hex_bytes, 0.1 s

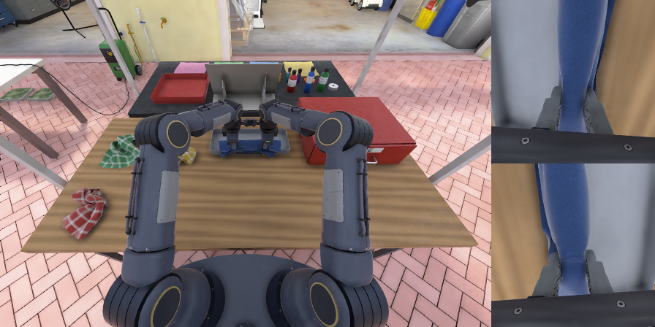R 91 617 608, 0 98 21, 0 -21 98, 27. L -54 616 608, 0 98 21, 0 21 -98, 25. Base. Head 0 52. Camera 693, 0 79 62, 100 0 0

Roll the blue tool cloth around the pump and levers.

80186682C7C78067E8D3180078D8338307FC7F8D88800800800800800
